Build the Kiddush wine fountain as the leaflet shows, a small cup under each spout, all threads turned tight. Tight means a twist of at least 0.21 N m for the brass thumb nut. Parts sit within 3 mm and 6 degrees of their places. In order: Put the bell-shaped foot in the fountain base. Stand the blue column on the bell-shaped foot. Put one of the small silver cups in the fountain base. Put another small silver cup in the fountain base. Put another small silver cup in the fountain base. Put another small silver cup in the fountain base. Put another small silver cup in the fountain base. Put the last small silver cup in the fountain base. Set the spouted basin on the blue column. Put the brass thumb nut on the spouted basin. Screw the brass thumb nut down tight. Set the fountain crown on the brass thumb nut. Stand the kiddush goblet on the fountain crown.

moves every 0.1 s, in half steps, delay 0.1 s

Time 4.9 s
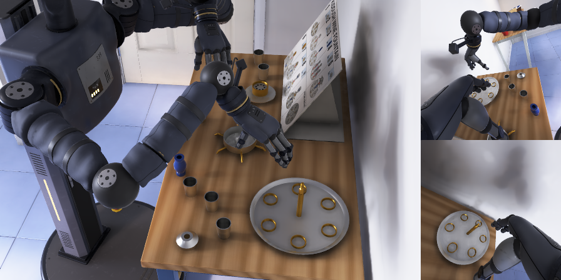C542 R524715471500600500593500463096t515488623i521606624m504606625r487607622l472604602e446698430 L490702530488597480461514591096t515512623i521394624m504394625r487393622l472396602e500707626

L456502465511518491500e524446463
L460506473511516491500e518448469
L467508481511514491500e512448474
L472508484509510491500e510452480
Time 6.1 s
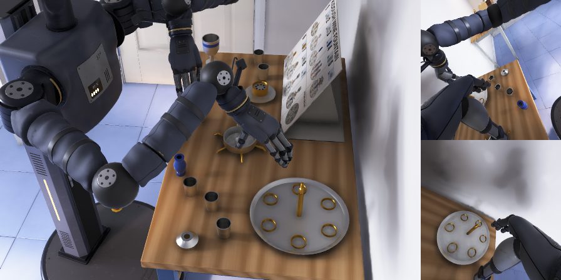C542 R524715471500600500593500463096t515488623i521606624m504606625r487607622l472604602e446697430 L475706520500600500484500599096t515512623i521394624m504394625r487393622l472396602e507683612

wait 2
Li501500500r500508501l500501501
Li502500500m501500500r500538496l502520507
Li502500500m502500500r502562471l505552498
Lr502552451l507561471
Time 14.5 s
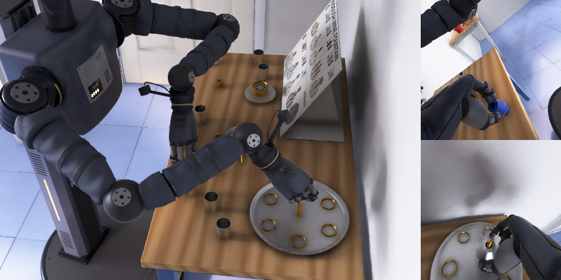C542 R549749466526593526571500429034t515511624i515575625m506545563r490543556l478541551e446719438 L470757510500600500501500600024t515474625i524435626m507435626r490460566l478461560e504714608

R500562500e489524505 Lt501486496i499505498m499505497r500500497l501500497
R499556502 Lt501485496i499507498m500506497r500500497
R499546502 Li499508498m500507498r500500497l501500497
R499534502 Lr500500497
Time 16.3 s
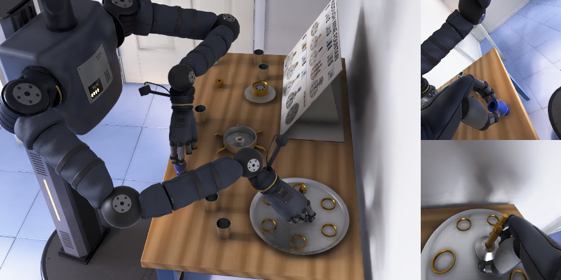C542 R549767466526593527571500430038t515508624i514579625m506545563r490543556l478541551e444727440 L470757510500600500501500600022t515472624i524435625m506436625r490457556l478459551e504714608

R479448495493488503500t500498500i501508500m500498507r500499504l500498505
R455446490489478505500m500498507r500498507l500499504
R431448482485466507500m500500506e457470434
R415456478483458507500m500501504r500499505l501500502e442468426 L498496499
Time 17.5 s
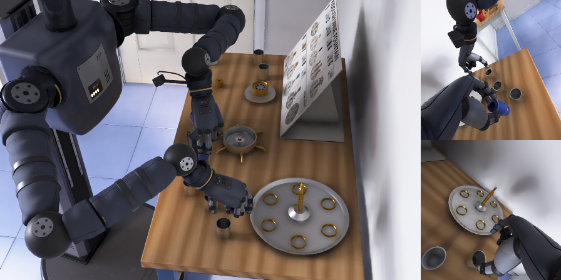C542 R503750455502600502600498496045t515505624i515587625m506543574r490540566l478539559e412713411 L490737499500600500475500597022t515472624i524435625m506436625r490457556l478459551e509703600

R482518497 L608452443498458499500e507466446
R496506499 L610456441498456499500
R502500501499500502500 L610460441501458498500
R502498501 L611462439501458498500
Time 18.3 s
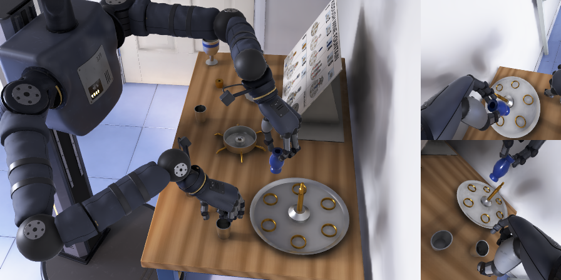C542 R500753454500600500600500502045t515505624i515587625m506543574r490540566l478539560e408713410 L536720474499600501425499566022t515472624i524435625m506436625r490457556l478459551e508690571

L567506465500480497500e477486439
L542518479500488497500e484502461
L520514490
hold
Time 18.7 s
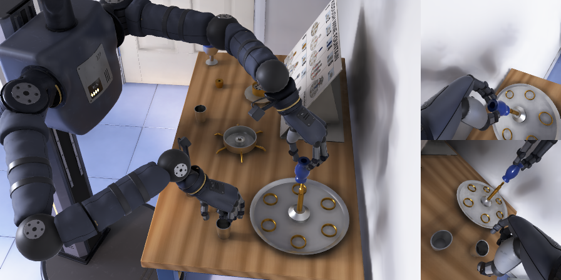C542 R500753454500600500600500502045t515505624i515587625m506543574r490540566l478539560e408712410 L549722468499600501417499556022t515472624i524435625m506436625r490457556l478459551e503687557

R500498500
hold
Ri500501500
Rt500498500i501503500m500500504
Rt500493501i503509501m499502521
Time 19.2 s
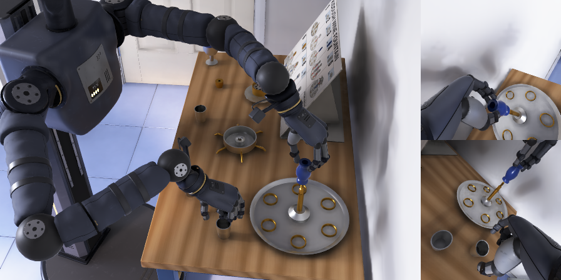C542 R500753454500600500600500502045t515505624i515587625m506543574r490540566l478539560e408713410 L549722467500600501417500556022t515472624i524435625m506436625r490457556l478459551e503687556

Rt500487500i506513500m498523542
Rt500486498i506511499m500555543
Rt500490498i505509498m501553526
Rm502537507
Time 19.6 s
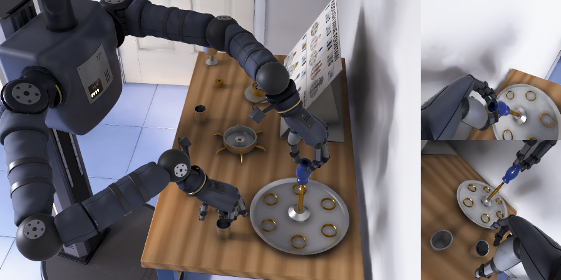C542 R500753454500600500600500502076t515493624i521601626m504567618r490540566l478539560e408713410 L549722467500600501417500556022t515472624i524435625m506436625r490457556l478459551e503687557

Rm501516500
hold
Rt500504501i501492501m500495500 L500500503498498499500
R500500500t500505501m500495500 L500506503
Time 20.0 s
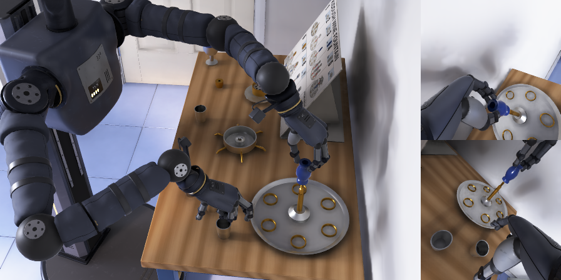C542 R500753454500600500600500502096t515488623i523606624m506605625r490540566l478539560e408713410 L549722467500600501417500556022t515472624i524435625m506436625r490457556l478459551e503687557

R500502500t500507501i500493500m500495500 L499512502500498497500
R500504500t500507500i500495500m500495500 L498522499
R500504500t500506500i500494500m500495500 L498532499500500497500t501487497m500507497
R500504500t500506500i500494500m500495500 L500544500
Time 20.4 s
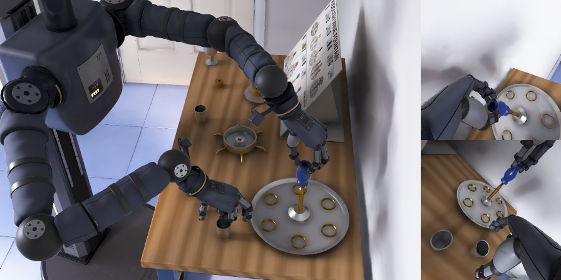C542 R500754454500600500600500502086t515496624i524596625m506598625r490540566l478539560e408713410 L549725468501600500416501555022t515472624i524435625m506436625r490457556l478459551e504689557

R500504500t500506500i500494500m500495500 L499552502
Rt500506500i500494500m500495500 L500558500
R500502500t500506500i500494500m500495500 L500562500
R500504500t500506500i500494500m500495500 L500558500
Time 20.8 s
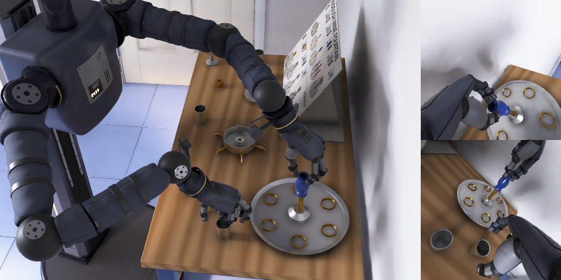C542 R500754454500600500600500502072t515503624i524588625m506592625r490540566l478539560e408713410 L549736468502600500416502555022t515473624i524436625m506436625r490457556l478459551e504695558

R499504502t500505500i500494500m500495500 L499550502e499522502
R499504502t500505500i500495500m500495500 L499538502e500512500
Rt500505500i500495500m500495500 L502524501
R498504499t500505500i500495500m500495500 L500516500
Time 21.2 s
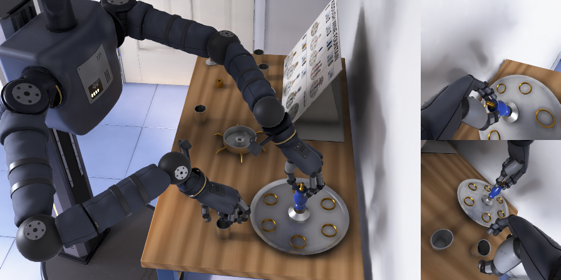C542 R500755454500600500600500502058t515510624i524580625m506585625r490540566l478539560e408713410 L549747468502600500416502555022t515473624i524436625m506436625r490457556l478459551e503700559

Rt500504500i500495500m500495500 L500510500
R500504500t500504500i500496500m500495500
Rt500504500i500496500m500495500
R499504502t500504500i500496500m500495500
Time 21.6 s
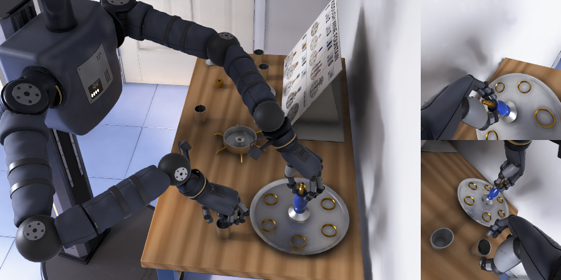C542 R500756454500600500600500502047t515515624i524574625m506579625r490540566l478539560e408714410 L549749467502600500416502555022t515473624i524436625m506436625r490457556l478459551e503701559

R500506500t500504500i500496500m500495500
R500516500t500504500i500496500m500495500
R500524500t500504500i500496500m500495500
R499524502t500504500i500496500m500495500
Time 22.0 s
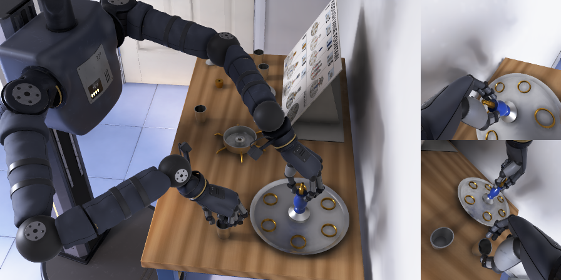C542 R500758454500600500600500502036t515520624i524569625m506573625r490540566l478539560e407714410 L549749468502600500416502555022t515473624i524436625m506436625r490457556l478459551e503701559

R500518500t500499500i500501500m500495500
R500510500t500502500i500499500m500499500
Rt501508499i499497500m500498499r500500498l501501499
Rt501512498i499495499m500497498r500500497l501501497
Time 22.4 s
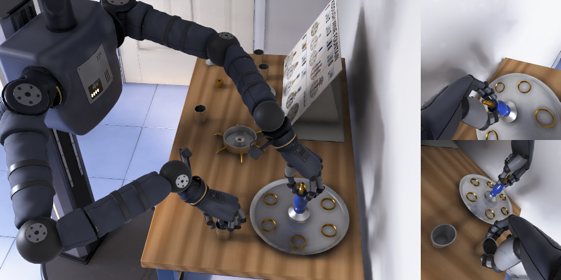C542 R500762454500600500600500502033t515520624i524568625m506569626r490540566l478539560e407716411 L549749468502600500416502555022t515473624i524436625m506436625r490457556l478459551e503701559

Rt500508499i499497499m500497499r500500497
Rt500508499i500496499m500496499r500500497l501500497
Rt500508498r500500497
Rt501511498i500494499m500494499r500500497l500500498
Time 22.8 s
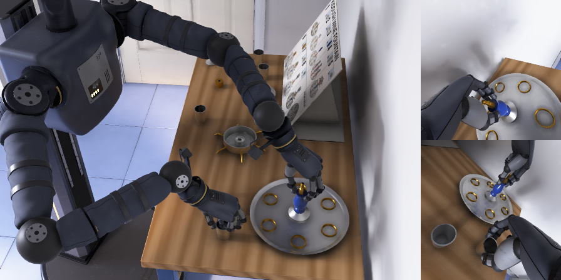C542 R500762454500600500600500502031t515523624i523567625m506569625r490540563l479540556e407716411 L549749467502600500416502555022t515473624i524436625m506436625r490457556l478459551e503701559

Ri499493499m500493498r500500497l500500498
Rl500500498
Rt501512498r500501497l500501498
Ri499494498l500501498 Lt501490498i499506499m500505498
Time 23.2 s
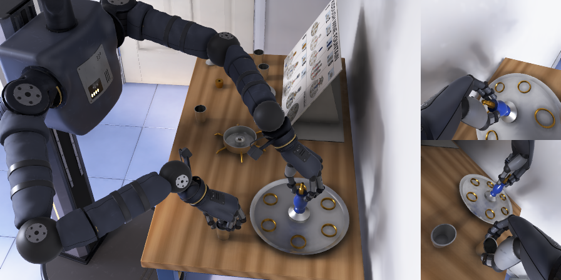C542 R500762454500600500600500502030t515523624i524566626m506568625r491540559l479540554e407716411 L549749468502600500416502555022t515473624i524436625m506436625r490457556l478459551e503701559

R499492502t501513497 L499500502t500497499i500502499m500502499
R500484500r499501499l500501499 L499502502t500501500i500499500m500499500
R503480500501502498500t501514497l500501499 Lt500502500i500498500m500498500
R504480501501504498500r499501499 L500496500t500503500i500497500m500497500
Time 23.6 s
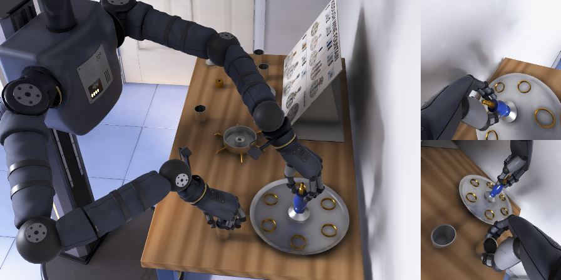C542 R500760454500600500600500502029t515523624i524566625m506568625r490541557l479541552e407716410 L549749468502600500416502555024t515474624i524435625m506435625r490457556l478459551e503701559

R510480500500508500500 L500476500t500504500i500496500m500496500
R520480497500510500500i499493498m500493498r500502499e522490504 L500452500t500511500i500488500m500488500r500501502l500500503
R528480496500514500500t501514497 L498434503500502500500t500509500m500489500r500502506l500501503
R534480495500516500500t501515497 L495428511499504502500r500501504l501502506
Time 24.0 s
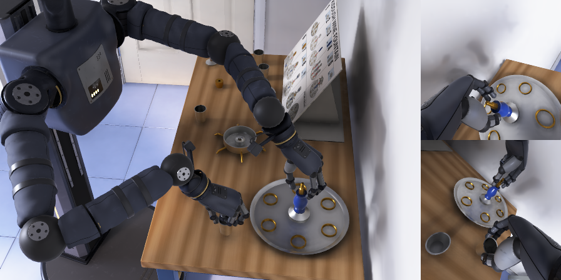C542 R502756454500600501600500497029t515523624i524566625m506568625r490542556l478542551e410714411 L549744468502600500416502555036t515480624i524428626m506429625r490458557l478459552e503699559

R539482494500518500500 L480438530498508503500
R542486493500520500500 L466454554499514504500r500500502l500500503
R546488494498522499500 L450474582499520504500l500500502e528496602
R546488494498524499500 L438488603498526506500r500500502l500500502e523506628
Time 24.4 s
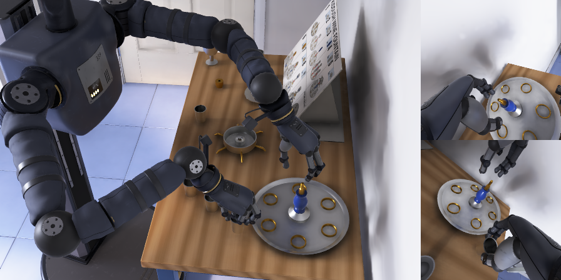C542 R510753452500600501599500484029t515523624i524566625m506568625r490543556l478542551e417714413 L545732473501600499420501560049t515486624i524421626m507421625r490459561l479461557e507695567

R546490494497524500500 L429502612497530508500r500500502e513516635
R545492493499524502500 L428510613499532509500r500500502
R546496491500524500500 L429516612499532509500r500500502
R544498490500524497500 L427522610497534510500
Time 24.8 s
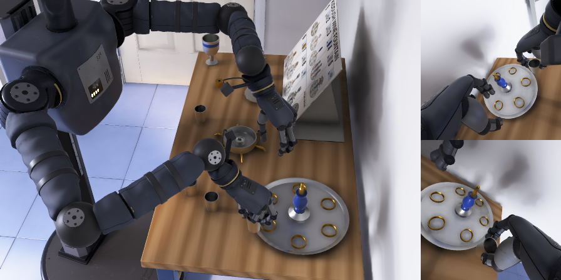C542 R520751451500600500594500467029t515523624i524566625m506568625r490543556l478542551e427714419 L531731496497600497434500575050t515486624i524421626m507421625r490459564l478461559e510697595

R546498491498522499500 L427526610497536510500r500501501
R545498493500522500500 L429528612497536510500r500501501
R546500494500524500500 L429530612497534510500e447506620
R546502491498524499500 L428534609497534510500e438500616
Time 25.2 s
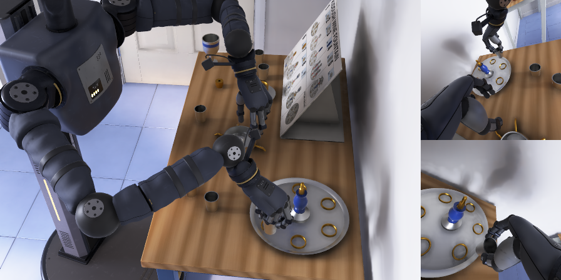C542 R530750449500600500587500451029t515523624i524566625m506568625r490543556l478542551e436714425 L516736519490599497454498589050t515486624i524421626m507421625r490460566l478461559e503702621

R546506491498522499500 L430536607497534508500
R543508492498520499500 L430538607497534508500
R536510494500516500500 L430540607499532509500
R532512494500514500500 L432542604499530509500
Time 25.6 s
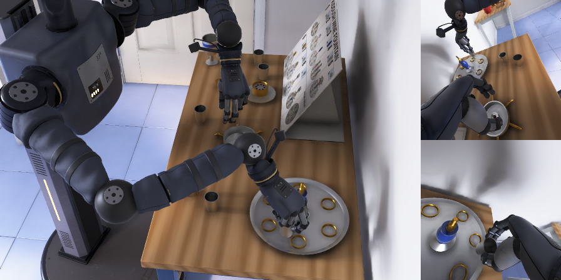C542 R540752447500600500578500438029t515523624i524566625m506568625r490543556l478542551e445713433 L501743542485599498477499597050t515486624i524421626m507421625r490460566l478461559e489701645

R526514494500512497500 L438544596497526508500
R518516496498510499500 L445544586498522506500
R508516499500506500500 L459538564499516504500
R506512499500504500500 L472530542499510504500
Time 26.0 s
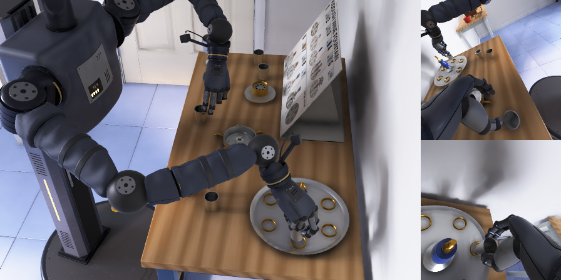C542 R545755446500600500572500431029t515523624i524566625m506568625r490543556l478542551e450712439 L488752562480598499496500600050t515486624i524421626m507421625r490460566l478461559e471696660

R503508500 L486516519500506503500
hold
hold
hold
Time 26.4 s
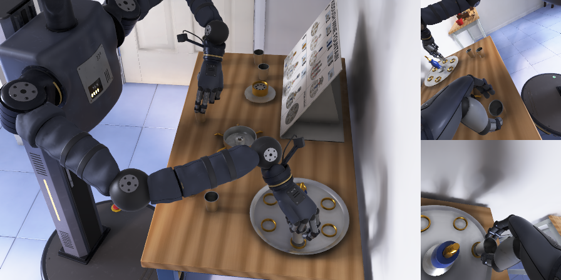C542 R546756446500600500571500429029t515523624i524566625m506568625r490543556l478542551e450713440 L484756568478598500501500600050t515486624i524421626m507421625r490460566l478461559e466693663

R500506500 L503518500t500496500i500505500m500504500
R503512500499500502500 L503534500t500495500m500505500
R503516500e505496504 L502532501t500495500i500506500m500505500
R503512500499500502500 L502520501t500496500i500506500m500505500
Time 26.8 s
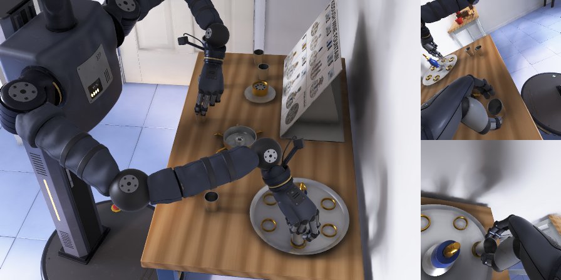C542 R546758446500600500571500429029t515523624i524566625m506568625r490543556l478542551e451713441 L484759568478598501501500600043t515483624i524425626m506424625r490460566l478461559e467695662

L500510500t500496500i500506500m500505500
Lt500496500i499506500m500505500
R497500500 Lt500496500i499506500m500505500
Lt500501500i500501500m500505500
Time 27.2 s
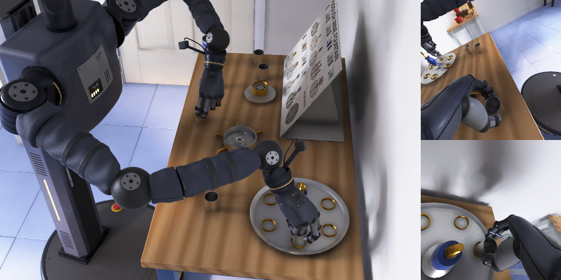C542 R547759446499600499571500429029t515523624i524566625m506568625r490543556l478542551e451713441 L484762568478598501501500600033t515479624i524431626m506431625r490460566l478461559e468695662

Lt500496499i500503499m500501499
Lt501490498i499505498m500502498r500500498l501500499
R500500500 Lt501484497i499507498m500504498r500500497l501500497
Lt501484497i499508498m500506498r500500497
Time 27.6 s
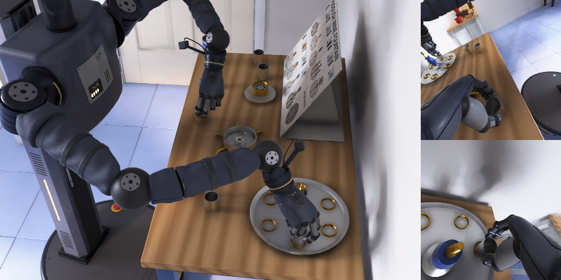C542 R546759446499600499571500429029t515523624i524566625m506568625r490543556l478542551e451713441 L484762568478598501501500600032t515480624i524433626m506432625r490460566l478461559e468695662

Lr500500497l501500497
Lr500500497
Rt501511498i499495499m500494498 L500496500r500500497l500500498
R500500500t500504499i500498499m500498499 L501480498500496500500r500500497l500500498
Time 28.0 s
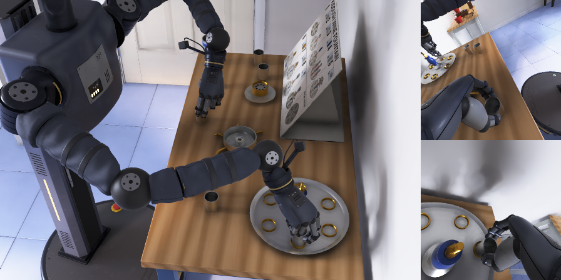C542 R547759446499600499571500429029t515523624i524566625m506568625r490543556l478542551e451713441 L484762568478598501501500600030t515478624i524433625m507432625r490460562l479460555e468695662

Rt500499500i500501500m500501500 L504462491500492500500
Rt500498500i500502500m500502500 L515454469500484500500r500499497l500499498
R500496500t500497500i500503500m500503500 L530454445500476500500
R500476500502498501500t500496500i500504500m500504500 L545460421500466500500
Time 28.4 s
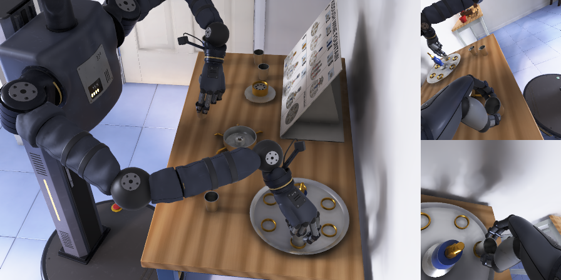C542 R546759446499600499571500429033t515521624i524568625m506570625r490543556l478542551e451713441 L486755565478598499495500600030t515478624i524433625m507432625r490460558l479460553e468695662

R496452502503492500500t500493500i500510500m500508500r500498504l500498504 L555468404500458500500t502486497r499499499l500499499e575532441
R479436509510478497500t500495500l500499503 L558476394500454500500e583528430
R458432517515464496500t500498500r500498507l501498506 L557480391500450500500e582532418
R436444527520454497500r500500504l501499504 L556486392498448499500r500498499e575532411
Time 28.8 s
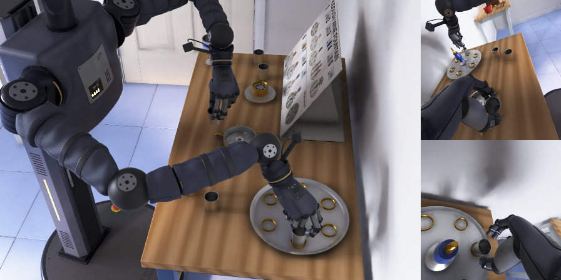C542 R546753447499600500574501433045t515516625i524575625m506576626r490542558l478540553e449710437 L495749549479598494471499596030t515478624i524433625m507432625r490459557l478459552e483701650

R422462540521450498500r500500504l500500503 L556492392498446499500e570532400
R415482545522448496500l500500502 L556496395498446499500e563534390
R415496545522446496500r500500502 L556498395498446499500e555530380
R414506544524446498500 L558504394501446498500
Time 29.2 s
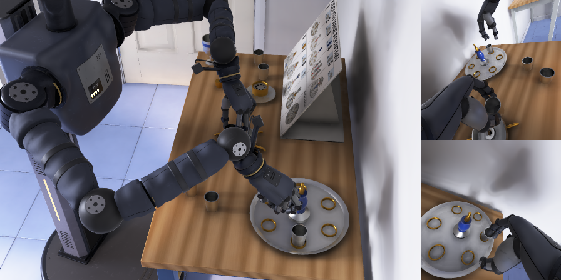C542 R530742455500599516594506466049t515515624i524578625m506579625r490541564l478539558e435712423 L509746523483597485434500575030t515478624i524433625m507432625r490457556l478459551e498708630

R413512545524446498500r500499501l501500501 L559508392501448498500
R412522547524446498500r500499501 L559514392501450498500
R409528550524446498500 L558518394501452498500
R412538550521450498500 L552526404500456497500
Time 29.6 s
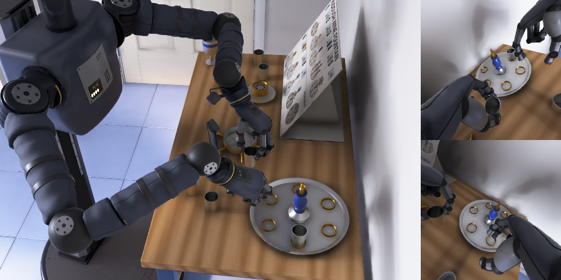C542 R511744465493595530600506505049t515515624i524578625m506579625r490540566l479539559e420717416 L521747500489597480411499546030t515478624i524433625m507432625r490457556l478459551e506713602

R419544547520456497500 L544534419500464497500e495508398
R440544535516468499500 L530538445500474500500
R463540520510480500500 L517534470500484500500
R485524511504490501500 L507524490
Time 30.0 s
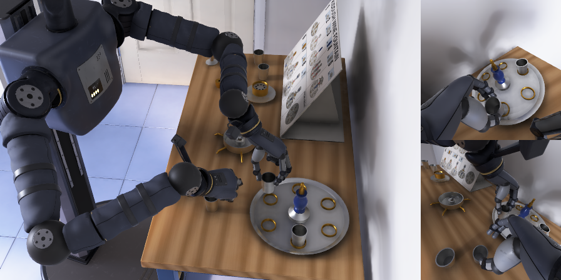C542 R496752474485591538594501534049t515515624i524578625m506579625r490540566l479539560e409724414 L530752484495597478403500523030t515478624i524433625m507432625r490457556l478459551e506715580

hold
R500500500 L502502501
R500500500500500500500
R500504500t500504500i500496500m500495500
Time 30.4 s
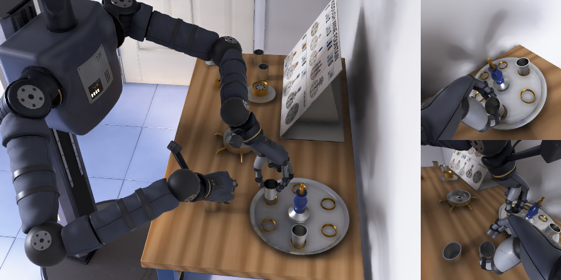C542 R493756476482590540592500540049t515515624i524578625m506579625r490540566l479539560e407725415 L532756481496597478402500518030t515478624i524433625m507432625r490457556l478459551e505716578

R500518500t500505500i500495500 L502508501502498501500
R498532499501498498500t500505500i500495500m500495500 L503516502
R498530499t500505500i500495500m500495500 L502518501502500501500
R500520500t500504500i500495500m500495500 L500512500
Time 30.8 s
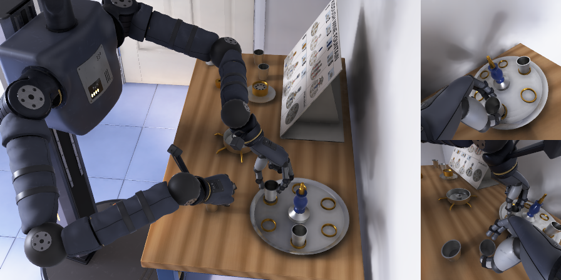C542 R493759476483590540591500541040t515519625i524574625m506574625r490540566l479539560e407727415 L532758481495598479402499517030t515478624i524433625m507432625r490457556l478459551e505717577

R500510500t500504500i500495500m500495500 L498506499
Rt500500499i500495500m500494500 L500502500
Rt500504499i499499500m500498499
Rt501510498i499498499m500497498r500500498l500500498
